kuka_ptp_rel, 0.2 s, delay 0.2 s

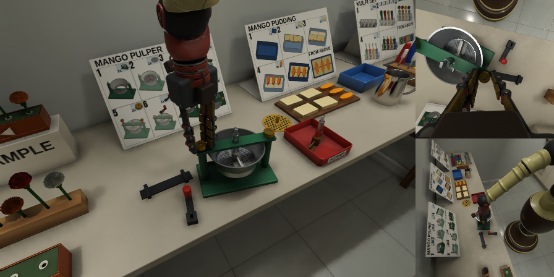R joints -6 20 29 82 0 48 167, 645 61 151, 1 0 -100, -32 95 0, 34. Torso joints 255. Base. Camera 256 168 506, 72 -24 -65, -37 -93 -7

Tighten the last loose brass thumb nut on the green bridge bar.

PTP_REL {A1 0.02, A2 0.18, A3 -0.02, A4 -0.17, A5 0.14, A6 0.12, A7 -25.06}
